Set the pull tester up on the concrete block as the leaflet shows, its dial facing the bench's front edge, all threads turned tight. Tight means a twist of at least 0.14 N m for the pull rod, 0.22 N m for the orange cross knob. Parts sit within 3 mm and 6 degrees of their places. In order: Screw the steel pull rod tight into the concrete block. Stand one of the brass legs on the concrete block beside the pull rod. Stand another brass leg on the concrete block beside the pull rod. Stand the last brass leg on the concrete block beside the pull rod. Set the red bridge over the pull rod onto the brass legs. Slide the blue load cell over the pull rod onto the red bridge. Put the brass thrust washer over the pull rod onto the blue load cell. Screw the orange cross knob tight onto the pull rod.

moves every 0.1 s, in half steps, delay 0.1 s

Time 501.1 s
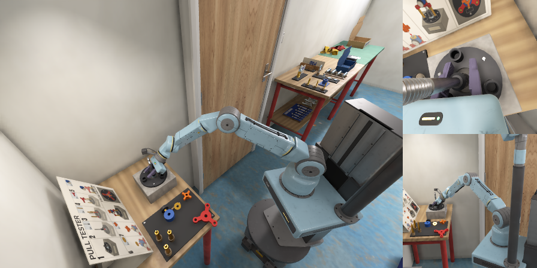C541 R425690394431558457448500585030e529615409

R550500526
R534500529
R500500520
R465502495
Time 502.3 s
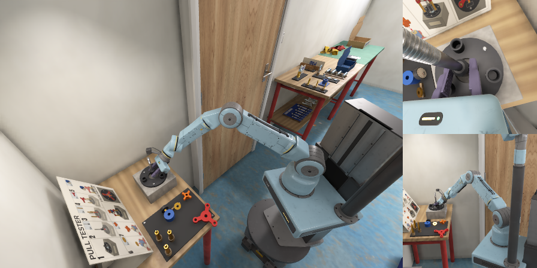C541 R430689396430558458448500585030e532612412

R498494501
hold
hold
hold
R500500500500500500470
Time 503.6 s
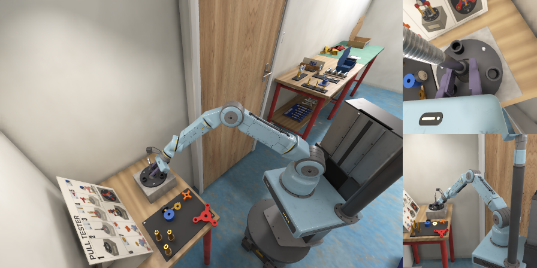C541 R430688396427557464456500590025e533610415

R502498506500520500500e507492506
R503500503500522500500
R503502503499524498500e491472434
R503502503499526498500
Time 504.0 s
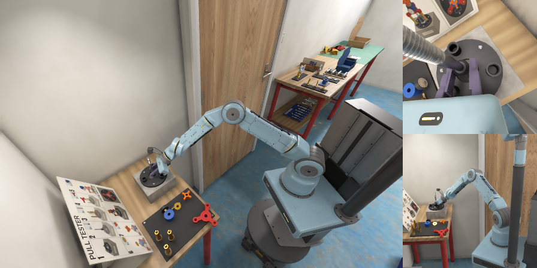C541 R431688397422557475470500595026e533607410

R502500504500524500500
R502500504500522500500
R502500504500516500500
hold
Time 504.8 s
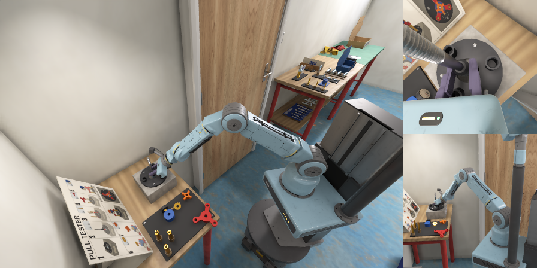C541 R431688398419557489487500599025e532603395

R499500503500500500504
R500500500500500500509
hold
hold
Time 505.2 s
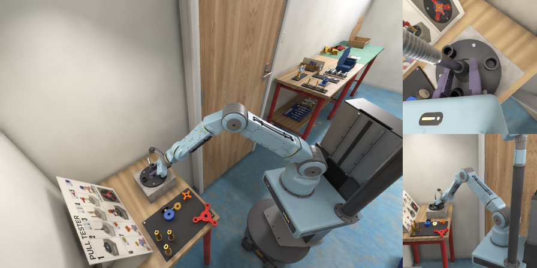C541 R431688398419557489487500599034e532603395

hold
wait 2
R500500500500500500495
hold
hold
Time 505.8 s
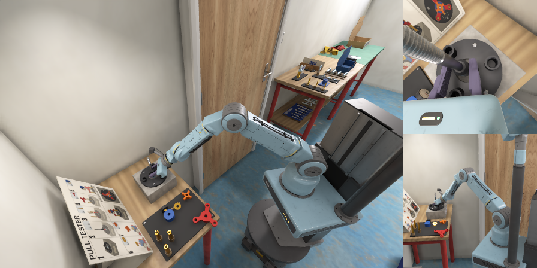C541 R431688398419557489487500599030e532603395

R501500502
R501500502500498500500
R500502500500484500500
R500504500499472498500
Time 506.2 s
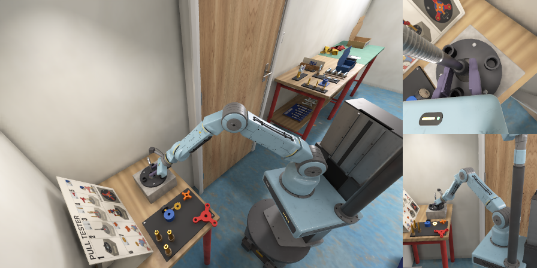C541 R431688398419557487484500599030e532604400

R501504502499472498500
R501500502500476500500
R501500502501480502500
R500500504499480503500e503516527
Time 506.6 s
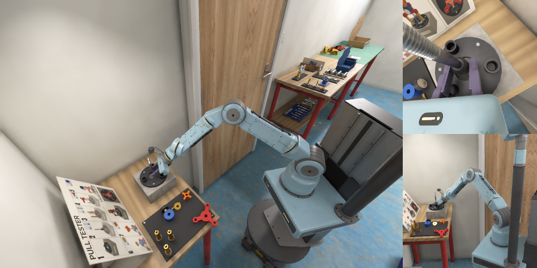C541 R431689398423558472466500594030e534609417

R502502499500474500500
R504502498500470500500
R502502506500480500500
R495502509
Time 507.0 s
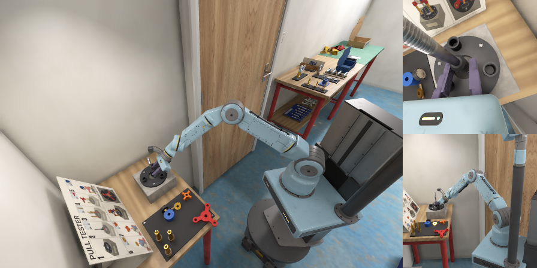C541 R432689398429557458449500586030e533612417

R470502491
R450502474502500499500
R462502466
R497502477
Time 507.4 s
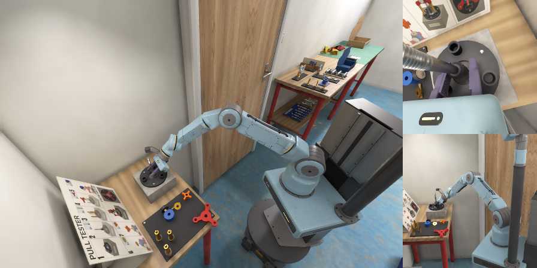C541 R426689395431558457447500585032e529616411

R533500505
R550500526
R537498530
R503496523
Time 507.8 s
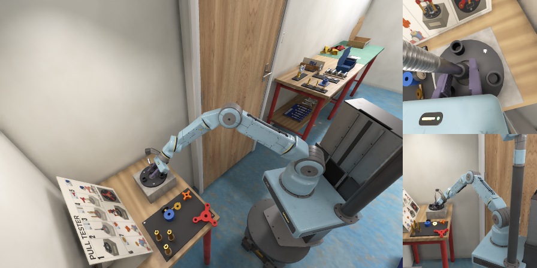C541 R431690396430558458448500585030e532612415

R466500497
R448502475
R462502468
R494500476
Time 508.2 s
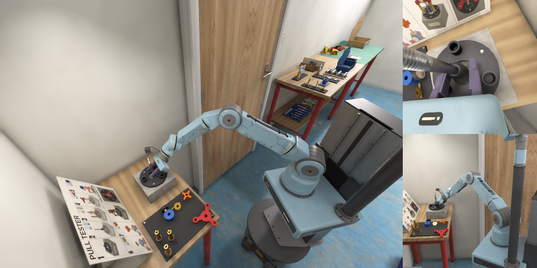C541 R427689396431558457447500585033e530615412

R523500499
R538500516
R531494517
R509488507
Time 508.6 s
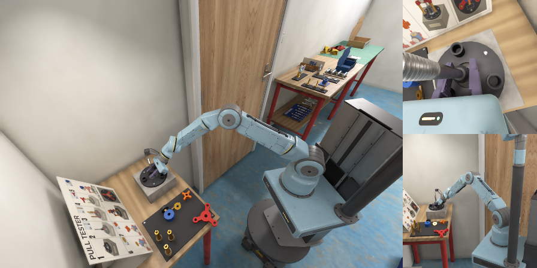C541 R430690396430558457448500585030e532612415

R499492503
R499496503
hold
hold
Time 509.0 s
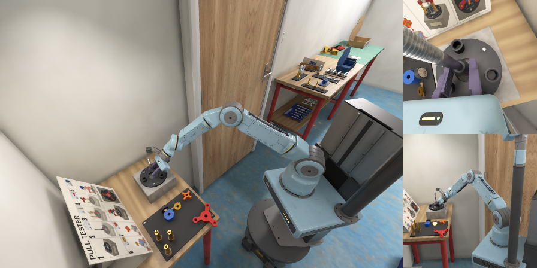C541 R430688396430558457448500585030e532612414

hold
R498500501500500500470
hold
hold
R499500503
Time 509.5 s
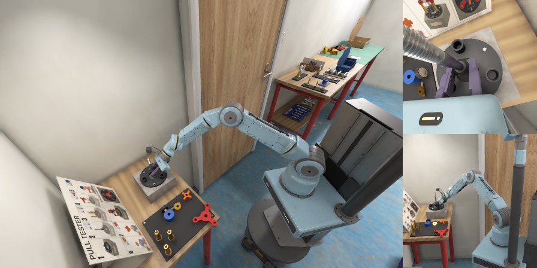C541 R430688396431558457447500585026e532612414

hold
hold
R499500503500506500500
R500500504500514500500
R500500504500518500500
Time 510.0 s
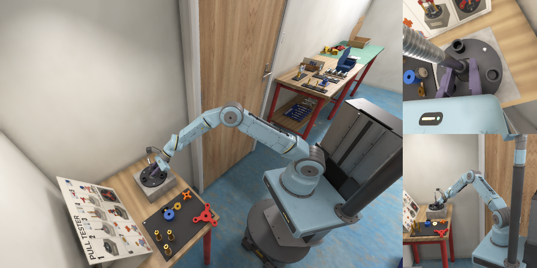C541 R430688396430558459449500586025e533611415

R500500504500518500500e509498522
R500498504500518500500
R498498505498518501500e507500517
R500500504498518501500
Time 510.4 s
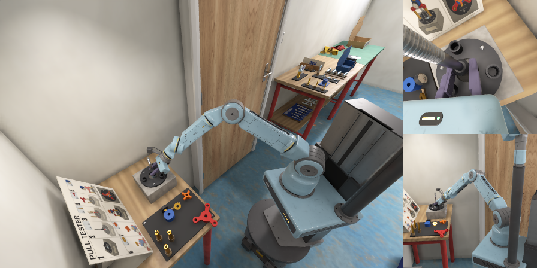C541 R431688397425558468461500592026e534611419

R501500502499520498500
R502500504499522498500
R501500502500522500500
R500500504500522500500
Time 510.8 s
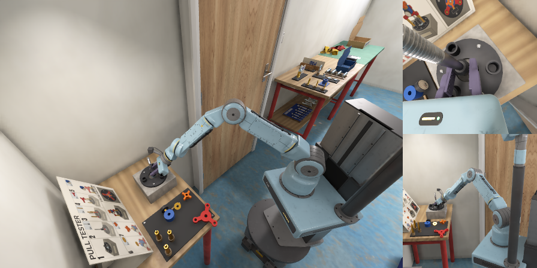C541 R431688397421558477472500596026e534607412

R499500503499522498500
R499500503500518500500
R499500503
hold
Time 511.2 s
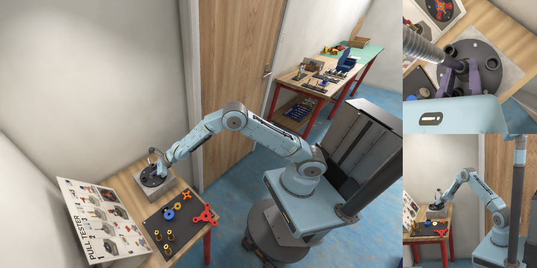C541 R431688398419558489487500599026e532603397

hold
R498500501500502500510
R498500501500502500504
R498500501500500500509
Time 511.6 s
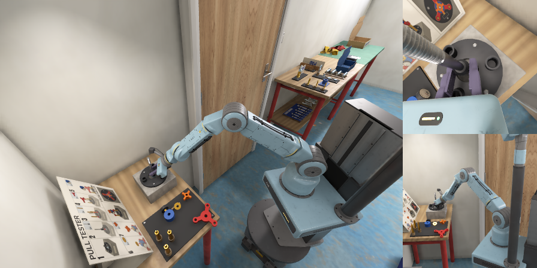C541 R431688398419557490488500599029e532603396

hold
hold
hold
hold
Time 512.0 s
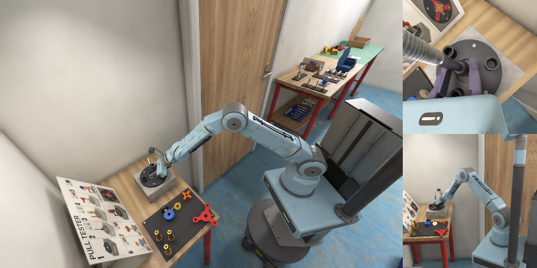C541 R431688398419557490487500599035e532603396

hold
R499502498499486498500
R498502501499474498500
R497502503500474500500
R497498499500480500500e510528574
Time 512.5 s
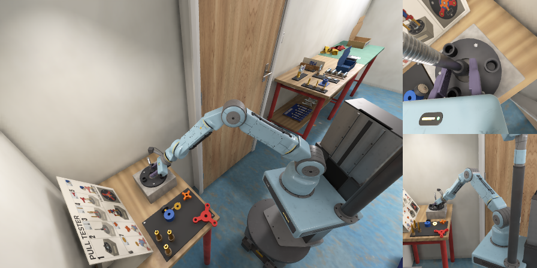C541 R431689398422558478473500596035e533607411

R497498499498484501500
R498498501499486503500e506522543
R498498501501484502500
R497498497500480500500
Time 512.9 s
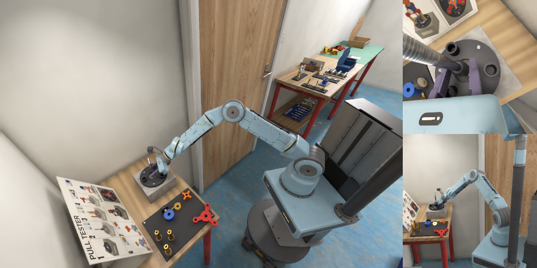C541 R430688397424557469462500592035e535612420

R498502494499472498500
R501502491500470500495
R504502494502480499500
R503502497502490499500
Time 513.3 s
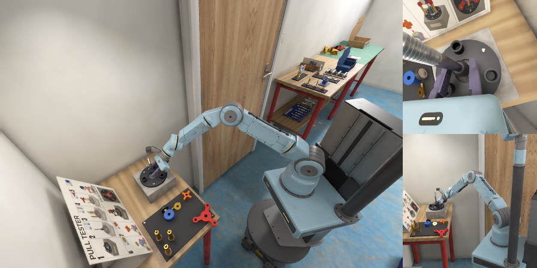C541 R430689397431558456446500584030e532613416

R500498496500496500500
hold
R501500502
R501500502500500500470
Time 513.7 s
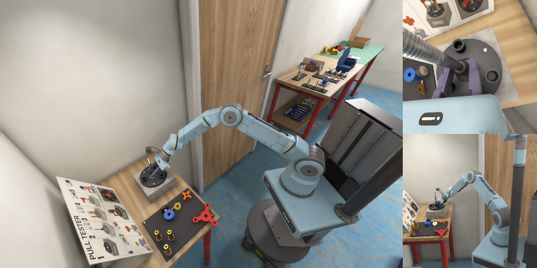C541 R430688396432558454444500583030e532613416

hold
hold
hold
hold
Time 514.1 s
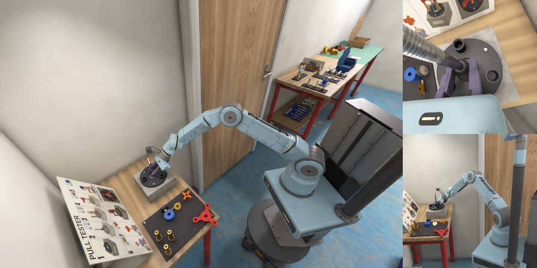C541 R430688396432558454444501583025e532613416

hold
R498500501500504500500
R498500501500512500500
R500500500501522502500
R500500500499530503500
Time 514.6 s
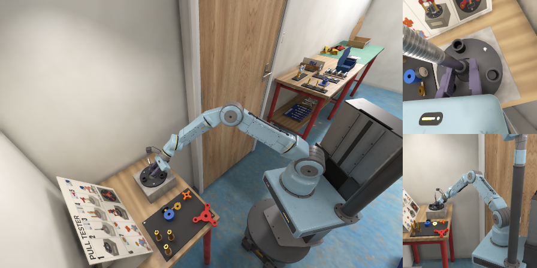C541 R430688396429557460451500587026e533612417

R504504498499528498500e512498523
R507510495499520494500e497480468
R505502496499516498500e488464422
R503500497500518500500
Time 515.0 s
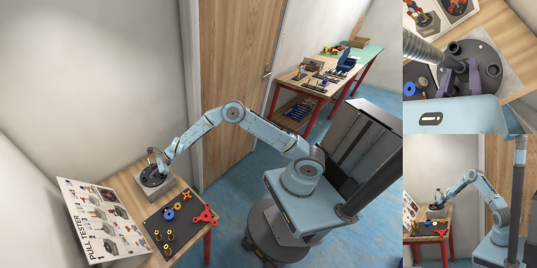C541 R431688397423558472466500594026e533608413

R504500498500518500500
R504500498500522500500
R504500500500526500500
R503500501499522498500
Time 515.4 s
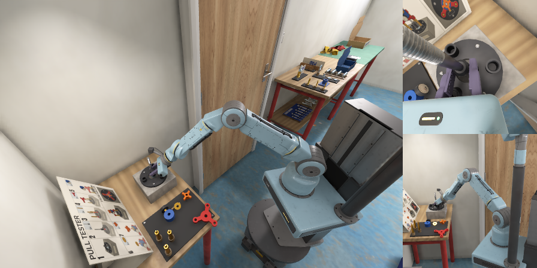C541 R431688397419557485482500598026e532604399

R503498501500512500500
R501498502500506500500
hold
hold
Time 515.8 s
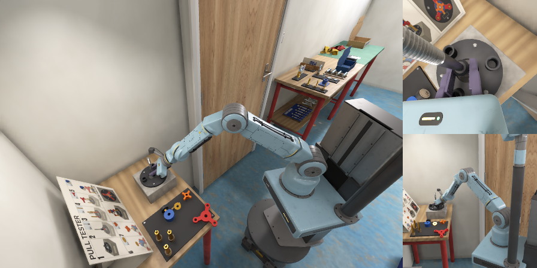C541 R431688398419558489487500599025e532603395

hold
hold
R501498502
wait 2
R501498502500502500510
R499498503
hold
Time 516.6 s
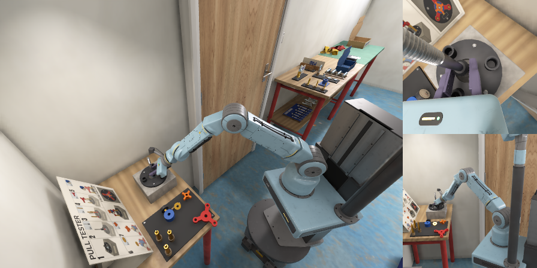C541 R431688398419558490488500599035e532603395

hold
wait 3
R501502497
hold
hold
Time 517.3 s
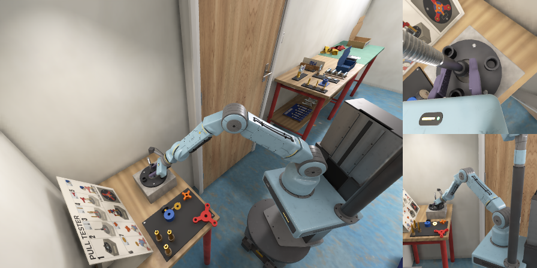C541 R431688398419558490488500599035e532603394

hold
R501498502
R505496507
R525482507
R545470498500498500500
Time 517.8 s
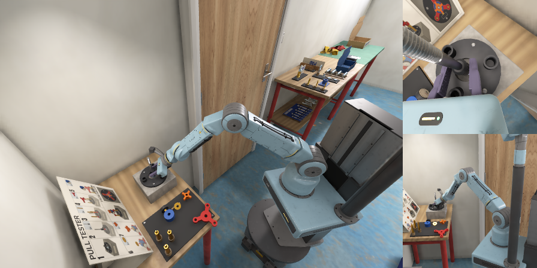C541 R433687399419558490488500599035e533601395

R565468470501494497500
R572478439500488496497
R565492409502484495500
R554508394504480494495
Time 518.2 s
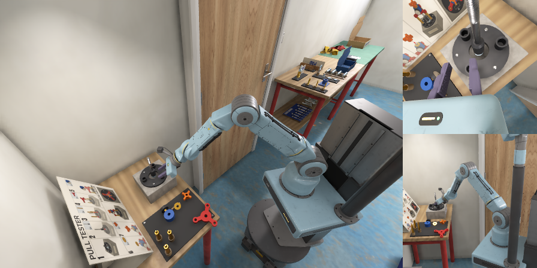C541 R448682387421560484480499598032e541589387

R548518384503478492500
R546516384501480493500e510488452
R548516384501480493500e510490452
R548514388501480493496e511492450
